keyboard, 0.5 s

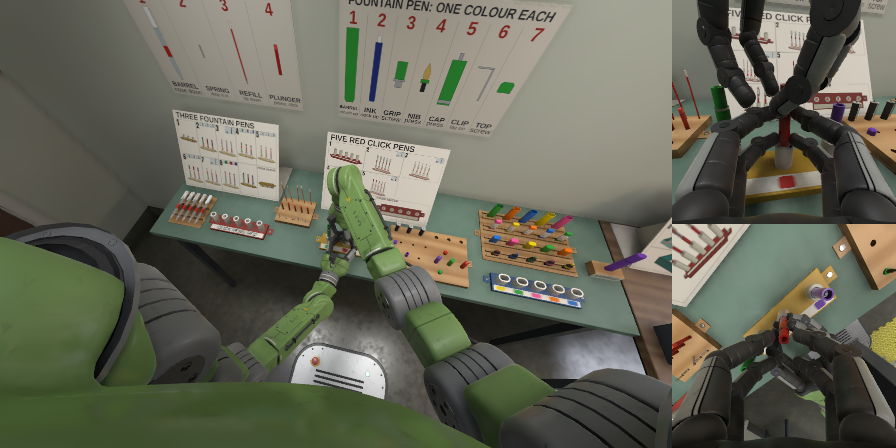R 24 737 417, 1 100 0, 61 0 -79, 18, tips 18 -17 146, 18 17 147, -18 17 147, -18 -17 146. L 36 784 422, 36 2 93, 93 0 -36, 9, tips 19 13 146, 18 -12 146, -18 -12 146, -18 13 146. Base. Camera 838, 0 86 52, 100 0 0

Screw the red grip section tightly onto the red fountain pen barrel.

R> d16 r1 s5 q61 x1 L> x9
